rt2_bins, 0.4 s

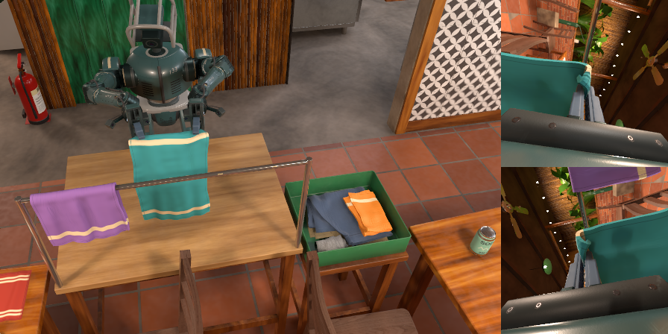R 784 -85 1250, 98 17 0, 0 -1 -100, 5. L 786 92 1245, 99 -16 -2, 2 -1 100, 5. Base. Camera 1994 3 2242, -70 16 -69, 21 98 1

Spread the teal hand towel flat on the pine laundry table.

0 143 128 102 128 128 128 255 143 128 103 128 128 128 255 128 128 128
